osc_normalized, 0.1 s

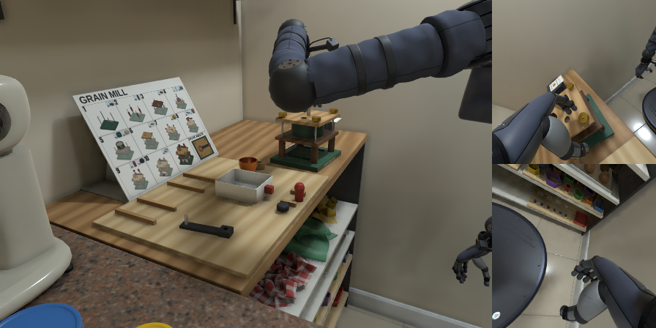R 96 -290 488, -37 0 -93, 93 0 -37, 60, tips 15 9 125, 21 84 126, 4 85 125, -12 85 122, -28 87 109. L 497 145 1106, 0 0 -100, -25 97 0, 65, tips 15 -7 125, 24 -86 125, 6 -87 125, -10 -41 65, -22 -39 59. Camera -155 956 1308, 71 -61 -35, -65 -76 -1

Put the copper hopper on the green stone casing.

[0.000, 0.000, 0.000, 0.000, 0.000, 0.000, -0.25, 0.000, 0.000, 0.000, 0.000, 0.000, 0.000, 0.000, 0.000, 0.000, 0.000, 0.000, 0.000, 0.000, 0.000, 0.000, 0.015, 0.143, -0.017, -0.001, -0.004, 0.063, -0.38, 0.000, 0.000, 0.000, 0.000, 0.000, 0.000, 0.000, 0.000, 0.000, 0.000, 0.000, 0.000, 0.000, 0.000, 0.000]
